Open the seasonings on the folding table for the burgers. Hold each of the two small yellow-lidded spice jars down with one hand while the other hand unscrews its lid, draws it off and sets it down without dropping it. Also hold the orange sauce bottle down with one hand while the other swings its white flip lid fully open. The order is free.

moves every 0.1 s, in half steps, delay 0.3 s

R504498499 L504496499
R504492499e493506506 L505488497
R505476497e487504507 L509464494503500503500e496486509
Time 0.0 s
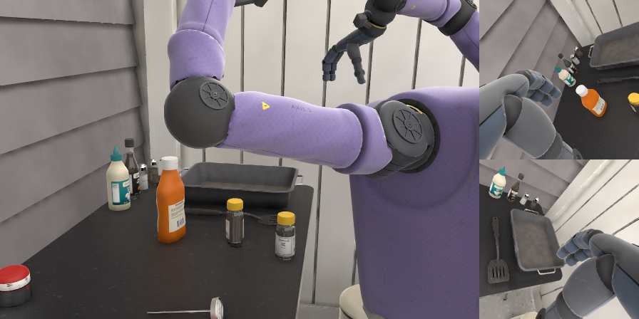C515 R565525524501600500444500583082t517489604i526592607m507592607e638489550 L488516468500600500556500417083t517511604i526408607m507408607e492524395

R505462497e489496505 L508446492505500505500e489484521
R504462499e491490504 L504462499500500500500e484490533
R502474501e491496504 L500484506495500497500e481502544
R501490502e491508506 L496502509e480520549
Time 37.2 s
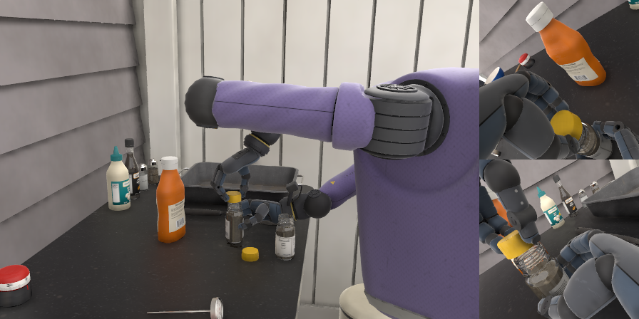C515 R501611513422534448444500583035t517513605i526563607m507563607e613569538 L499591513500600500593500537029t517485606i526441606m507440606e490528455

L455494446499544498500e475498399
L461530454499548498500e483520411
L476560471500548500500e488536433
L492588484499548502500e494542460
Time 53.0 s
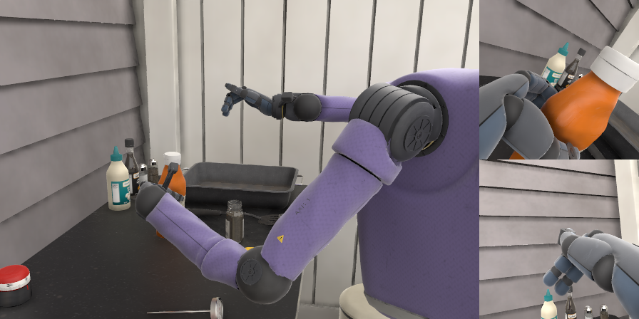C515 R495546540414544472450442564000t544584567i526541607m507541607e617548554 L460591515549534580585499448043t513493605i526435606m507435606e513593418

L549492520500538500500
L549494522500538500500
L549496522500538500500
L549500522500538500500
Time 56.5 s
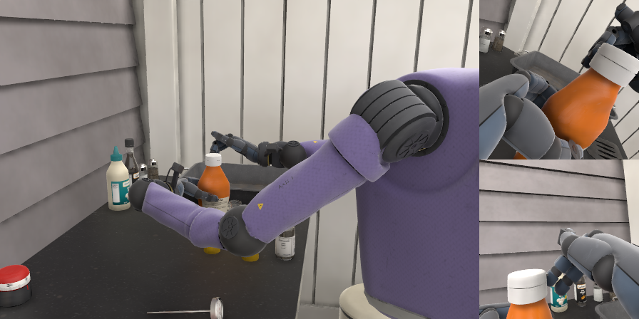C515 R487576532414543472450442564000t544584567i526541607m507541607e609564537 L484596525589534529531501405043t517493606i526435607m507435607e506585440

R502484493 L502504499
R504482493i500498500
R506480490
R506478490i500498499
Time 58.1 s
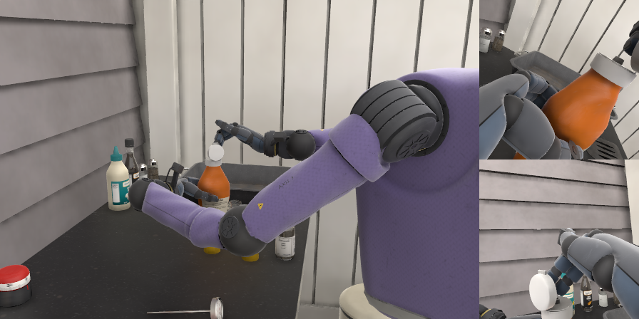C515 R490567521414544472450442564000t544584567i526541606m507541606e610559542 L484596525589534529531501405043t517494606i526435607m507436607e506585441

R506502492
R504494499i500499500
R499480504i500499500
R498464509
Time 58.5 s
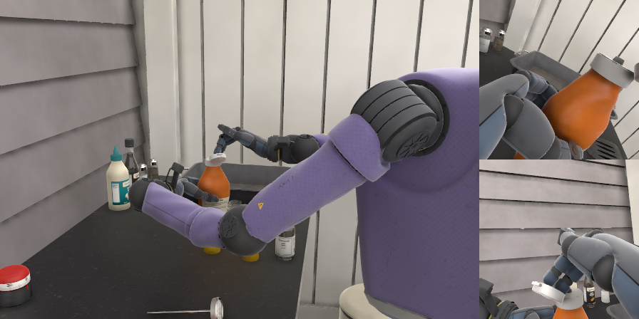C515 R492569517414544472450442564000t544584567i526542607m507542607e611561541 L484596525589534529531501405043t517494606i526436607m507436607e506585441

R501464510
R502476508
R501486504
R502492499
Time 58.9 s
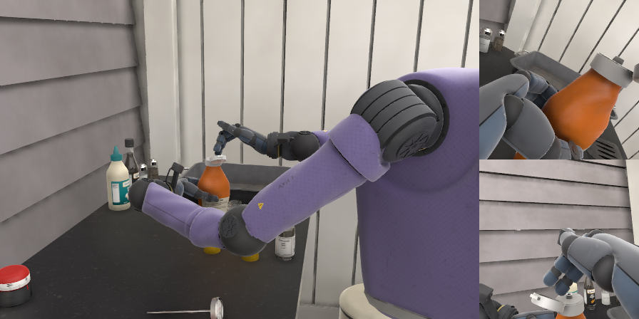C515 R491564518415544472449442564000t544584567i526541607m507541607e610557542 L484596525589534529531501405043t517494606i526435607m507436607e506585441

hold
Lt503459489i500525490
hold
hold
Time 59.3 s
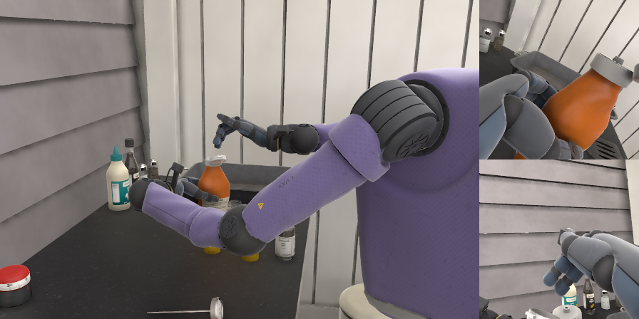C515 R491562519415544472449442564000t544584567i526541607m507541607e610557543 L484596525589534529531501405043t517494606i526435607m507435607e506585441

R502498499
R502500499
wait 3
R513488501e505490511
R525476502e512484524 L503502497
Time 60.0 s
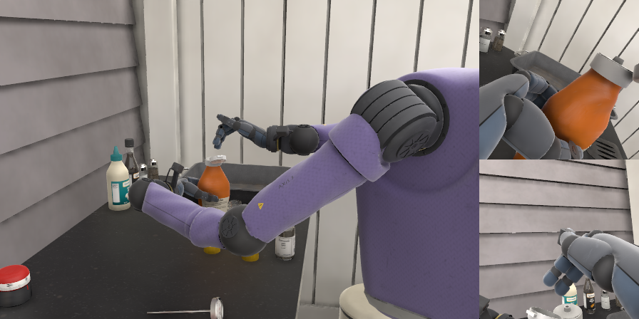C515 R491563519415544472449442564000t544584567i526541607m507541607e610557542 L484596525589534529531501405043t517494606i526435607m507435607e506585441

R542460503e525478539 L503496497
R557448506e535472547 L501488496498498501500
R566442507e542468549 L494474493498496501500
R566442505e541466545 L480462489501490502500
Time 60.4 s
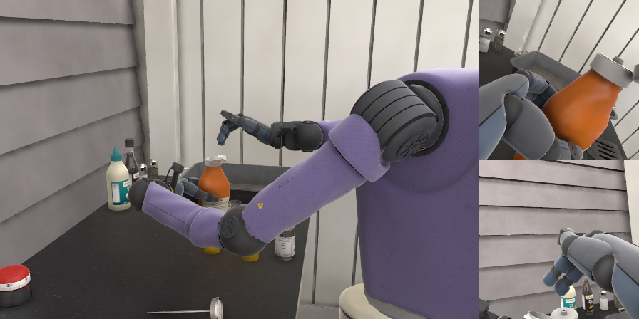C515 R496558519415544472449442564000t544584567i526541607m507541607e613554548 L484596525589534529531500405043t516494605i526435607m507435607e506585440

R555452504e532472535 L464462482502482501500
R540462502e523480523 L454472475502474499500
R523478500e513488511 L452482475502466499500
R510490499e505496503 L458492476500462500500t508459489
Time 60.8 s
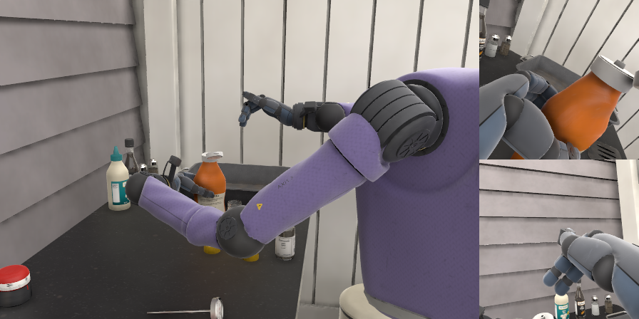C515 R509547521415544472449442564000t544584567i526541607m507541607e622547558 L480591523587535536538500408043t513493605i526435607m507435607e505584437

Re500502500 L465496478500462500500
L468498481500462500500
L471498483502462499500
L475498484502462499500
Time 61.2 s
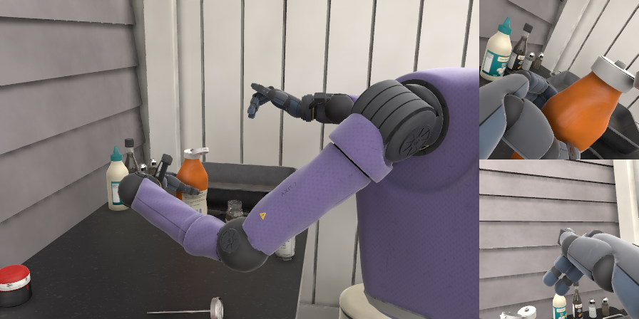C515 R511545521415544472449442564000t544584567i526541607m507541607e624545559 L469590519574535558562500421043t514493605i526435607m507435607e507587427

R504496499 L480500487500464500500
L482500488501466502500
L487508489501474502500t509459489
L492514492500484500500
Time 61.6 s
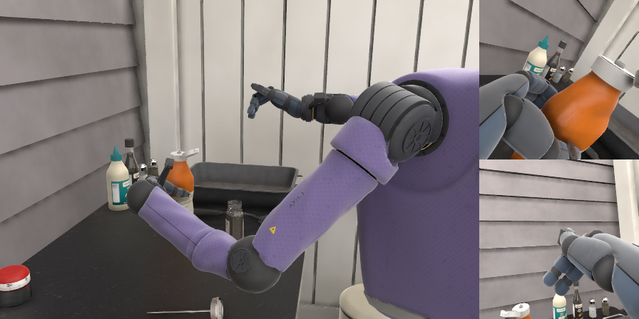C515 R511544521415544472449442564000t544584567i526541607m507541607e623545559 L462591516554534577582499442043t514493605i526435607m507435607e512592419

L497516497502492499500
L502516499t506468494i500520493m500511497
L504508499t502489499i500507498m500504499
L504500499t500501500i500499500m500499500
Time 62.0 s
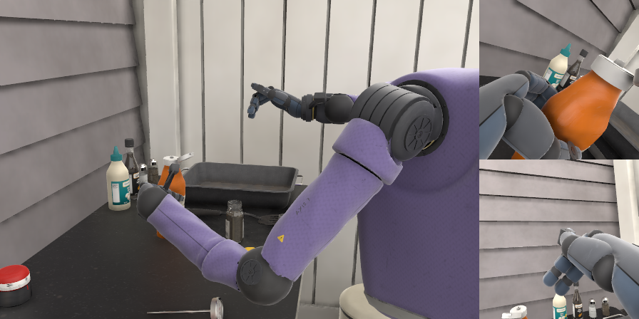C515 R511544521415544472449442564000t544584567i526541607m507541607e624545559 L459595514543534584589500455043t515493605i526435607m507435607e515594417

L504500499498500501500t499503500i500497500m500497500
Lt500505500i500495500m500495500
Lt501512499i500483499m500483499
Lt502514499i500474498m500479499
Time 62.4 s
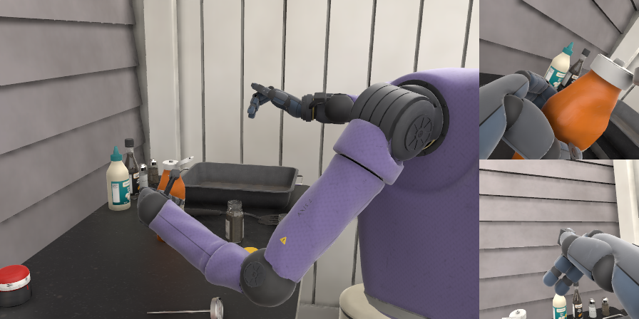C515 R512544521415544472449442564000t544584567i526541607m507541607e623545559 L459596514542534584589500455047t515496605i526433607m507433607e516595417

Lt502509499i500474497m500484499
Lt501503500i500490499m500492500
Li500499501
Lt500499501i500502501
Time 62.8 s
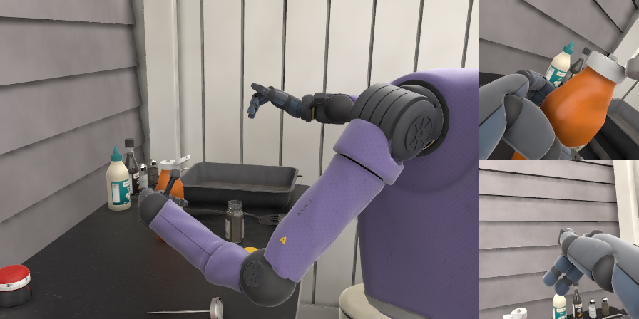C515 R511545521415544472449442564000t544584567i526541607m507541607e623545559 L459597514542535584589500455081t516509605i526412606m507412606e516595417

Li500502501
Li500501500m500501500
hold
L500492494
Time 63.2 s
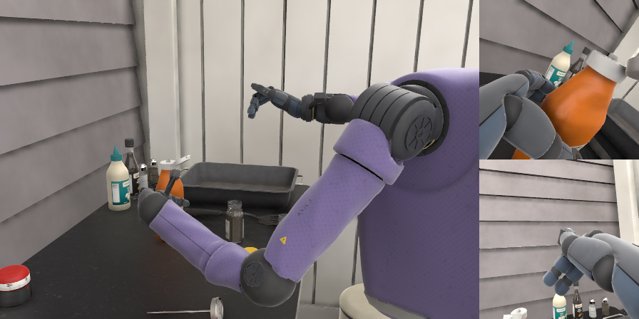C515 R511544521415544472449442564000t544584567i526541607m507541607e623545559 L459597514542535584589500455081t517508605i526411607m507411607e516595417

L494488485
L486478469
L479470452
L475458445
L475448445
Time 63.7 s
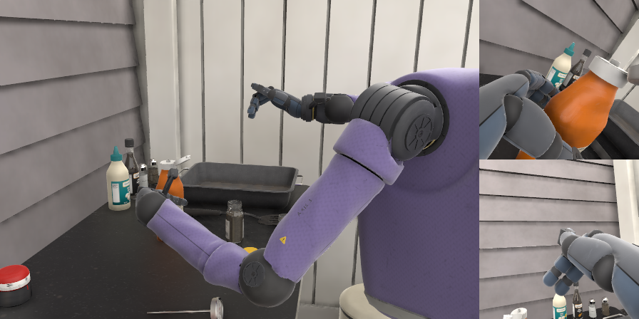C515 R511545521415544472449442564000t544584567i526541607m507541607e623545559 L457595511542535584589500455080t517508605i526412606m507412606e515594415

L477436450
L481426458
L485428465
L488438472
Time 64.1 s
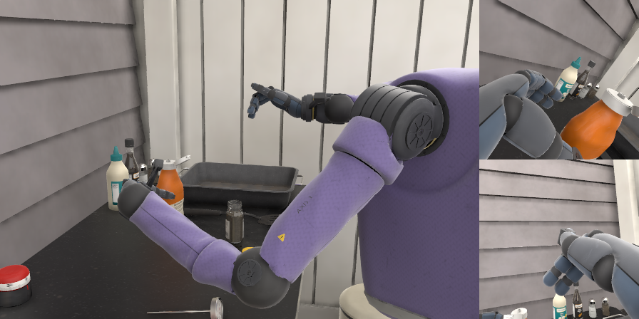C515 R511544521415544472449442564000t544584567i526541607m507541607e623545559 L451584499542535584589500455080t517508605i526412606m507412606e511589408

L493456481
L499474490
hold
L502494499
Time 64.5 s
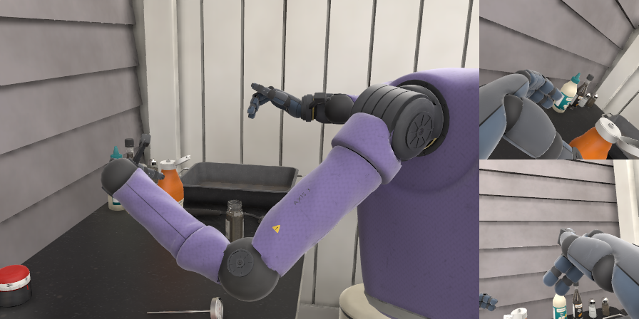C515 R511544521415544472449442564000t544584567i526541607m507541607e624545559 L448572493542535584589500455080t517508605i526412606m507412606e507583404

L502496499
hold
hold
hold
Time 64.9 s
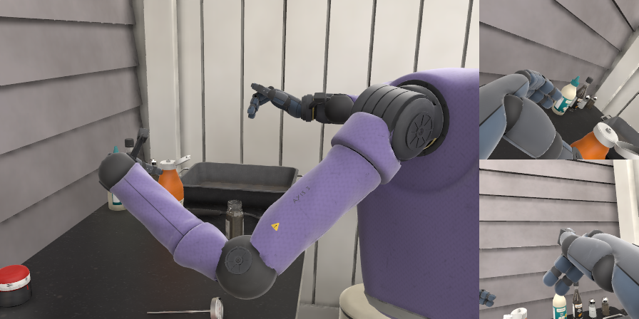C515 R511545521415544472449442564000t544584567i526541607m507541607e624545559 L448571492543535584589500455080t517508605i526412606m507412606e507583404

hold
hold
hold
hold
